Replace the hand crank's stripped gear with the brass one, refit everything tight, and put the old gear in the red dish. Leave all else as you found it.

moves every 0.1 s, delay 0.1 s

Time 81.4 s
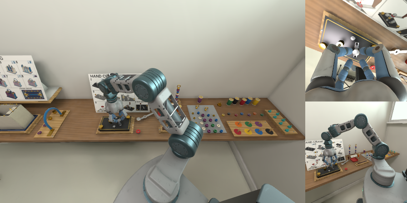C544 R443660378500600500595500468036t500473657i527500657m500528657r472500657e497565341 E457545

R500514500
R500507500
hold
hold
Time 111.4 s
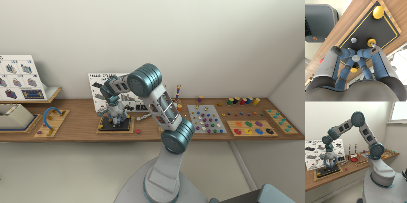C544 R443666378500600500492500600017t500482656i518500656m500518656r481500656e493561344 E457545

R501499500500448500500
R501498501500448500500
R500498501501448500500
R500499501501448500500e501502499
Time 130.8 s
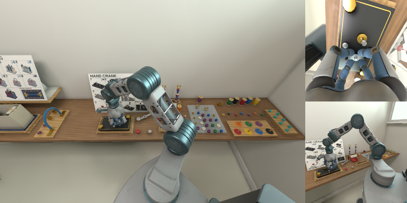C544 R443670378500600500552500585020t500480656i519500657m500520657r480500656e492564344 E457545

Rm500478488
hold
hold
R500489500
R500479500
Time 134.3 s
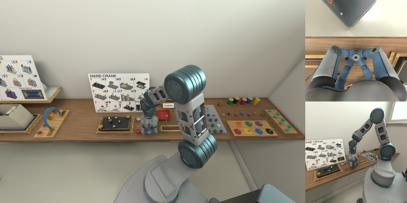C544 R495675363500600500429500570019t500481656i519500657m500519657r480500656e524554329 E457545

Rm501478488
Rm501478488
R500500500t500509496i484500492m501483491r514500493
Rt500503499i494500498m500494498r505500498
Rt500499500i501500500m500501500r499500500
Rt500497500i503500500m500503500r497500500
Rt500495499i505500499m500504499r495500499
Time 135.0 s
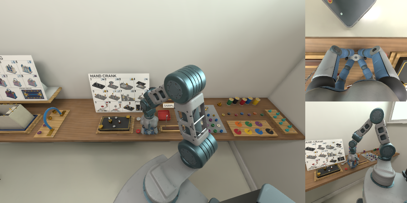C544 R495676363500600500429500570023t500479657i521500657m500521658r479500656e524554329 E457545

Rt500491500i510500499m500510499r491500500
Rt500491501i509500500m500510500r491500501
Rt500495501i505500500m500506500r495500501
Rt500499501i501500501r499500501
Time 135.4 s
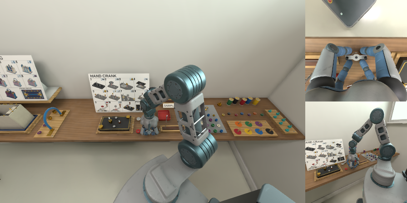C544 R495676363500600500429500570041t500470657i530500657m500530657r470500657e524554329 E457545

hold
Rm500499500
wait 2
R500489500
R499478500
R495473501
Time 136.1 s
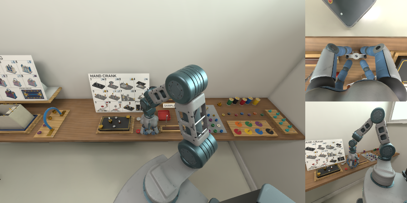C544 R495673363500600500429500570041t500470657i530500658m500530657r470500657e525553328 E457545

R488473503
R475474506
R464476508
R455480510
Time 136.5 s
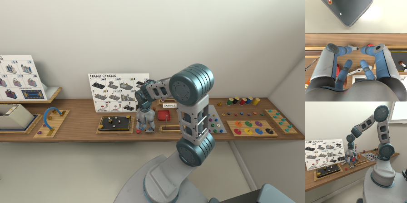C544 R488661365500600500429500570041t500470657i530500658m500530657r470500657e527551324 E457545

R450485510
R447488511
R447490511
R447492511
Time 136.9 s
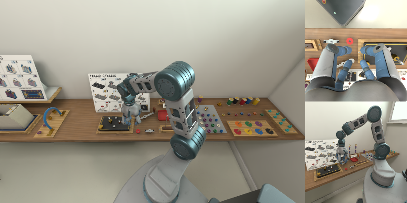C544 R469655369500600500429500570041t500470657i530500658m500530657r470500657e517552330 E457545

R447494511
R447496511500499500500e464514516
R449497511
R456498509
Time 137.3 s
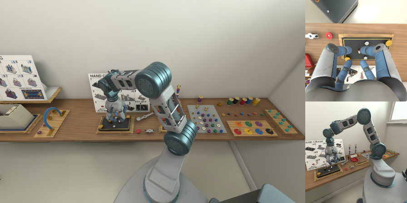C544 R444652375501600499428501570041t500470657i530500658m500530657r470500657e501557338 E457545

R462499508501500501500
R472499506
R482499504
R491500502
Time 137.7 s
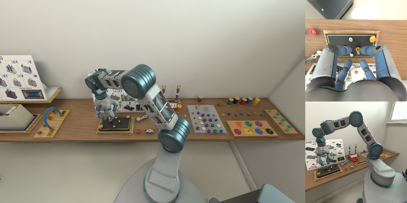C544 R429651378501600500428501570041t500470657i530500658m500530657r470500657e488562343 E457545

hold
hold
hold
hold
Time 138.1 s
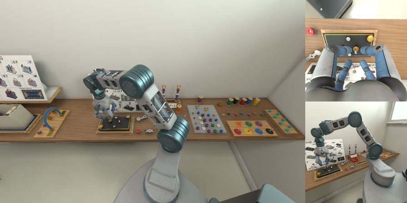C544 R428652378500600500428500570041t500470657i530500658m500530657r470500657e486562343 E457545

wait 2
R500512500t500502499i496500499m500498499r503500499
R500525500t500507498i489500496m500491497r510500497
R500531500t500502499i496500499m500497499r504500499
R500530500t500506498i490500496m500490497r510500496
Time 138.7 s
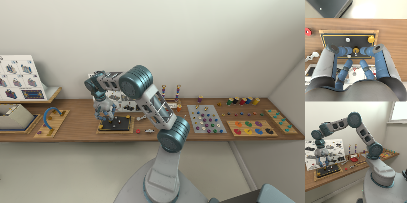C544 R428657378500600500428500570036t500472657i526500656m500527656r473500656e485564344 E457545

R501524500t500500501i499500500m500500501r501500500
R500516501t500505499i493500498m500494498r507500498
R500508500t500496502i508500503m500506503r493500503
Ri508500503
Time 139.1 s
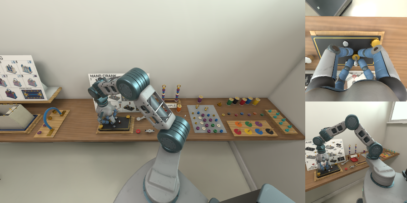C544 R428667378500600500428500570027t500476656i520500654m500522655r479500655e482567346 E457545

Ri508500503r492500503
hold
Rt500505500i496500500m500495500r504500500
Ri495500500m500495500r505500500
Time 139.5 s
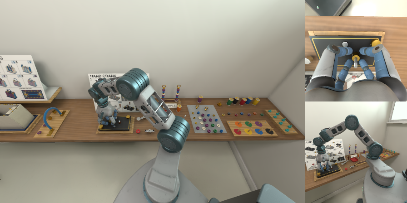C544 R428668378500600500428500570036t500472658i528500658m500527657r472500657e482567346 E457545

Rt500505500i495500500m500495500r505500500
Rt500505500i495500500m500495500r505500500
Rt500505500i495500500m500495500r505500500
Rt500505500i495500500m500495500r505500500
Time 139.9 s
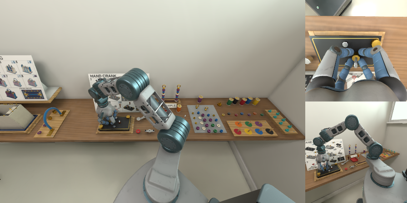C544 R428668378500600500428500570024t500479658i522500658m500522658r478500657e482567346 E457545

Rt500500499i495500500m500495500r505500500
Rt500502499i498500499m500498499r502500499
Rt500508497i491500495m500490495r510500495
Rt500513494i483500490m500482490r518500490
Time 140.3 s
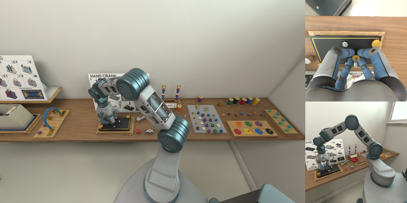C544 R428668378500600500428500570019t500480658i519500658m500519658r481500658e482567346 E457545

Rt500516492i478500487m500477486r523500487
Rt500515492
Rm500478487
hold
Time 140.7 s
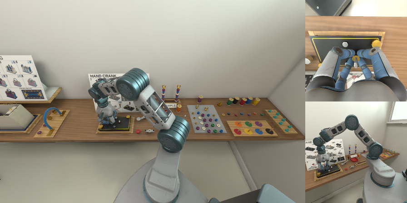C544 R428668378500600500428500570016t500483657i517500657m500518657r482500657e482567346 E457545

hold
R500489500
R500478500
R500470500e509492495
R501468500e510494495
